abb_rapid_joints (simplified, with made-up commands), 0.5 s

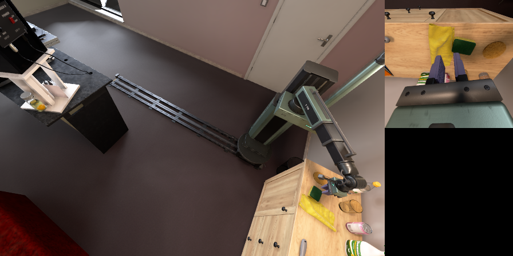R joints -31 101 101 -1 -86 -69, 577 313 1002, 7 1 -100, -98 -17 -7, 22. Torso joints 715. Base. Camera 1193 -374 1937, -49 -22 -84, -52 85 8
MoveAbsJ [-31.1,100.6,100.6,-1.3,-86.3,-68.8], v10, fine, tool0;
g_MoveTo 22.1;
Set_torso [714.8];
Set_base [0.0,0.0,0.0];

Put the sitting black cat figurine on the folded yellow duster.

MoveAbsJ [-31.1,100.8,100.8,-1.2,-86.4,-68.8], v30, fine, tool0;
Set_torso [728.0];
